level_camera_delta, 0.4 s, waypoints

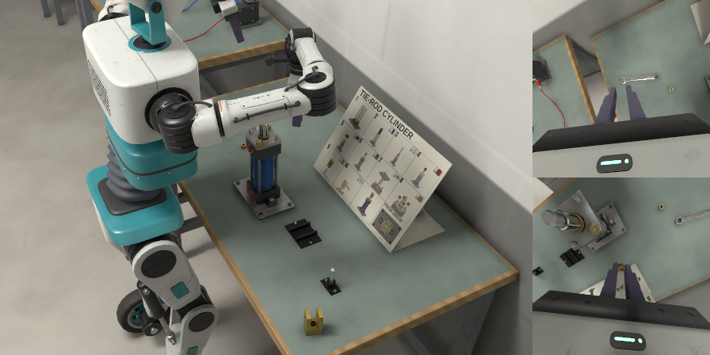R 98 1048 1481, 0 100 0, 20 0 98, 16. L -82 969 1840, 25 94 24, 28 16 -95, 23. Base. Camera 1278, 0 65 76, 100 -1 0

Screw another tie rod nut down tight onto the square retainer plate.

R483464493500435500484 L500500500 B500500500
